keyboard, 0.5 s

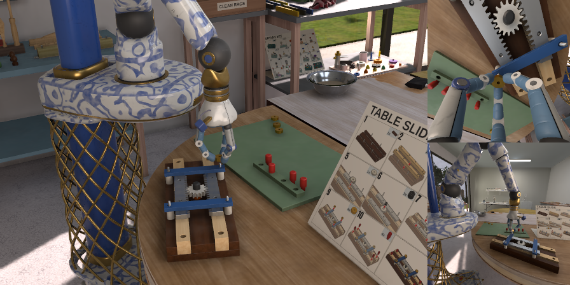R -11 565 1131, 0 100 0, -58 0 81, 18, tips 0 -17 146, 14 9 146, -15 8 146. Base. Camera 1426, -2 42 91, 100 4 0

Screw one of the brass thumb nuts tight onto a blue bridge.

> f9 s1 x15 index 0 -1 0 middle 1 1 -1
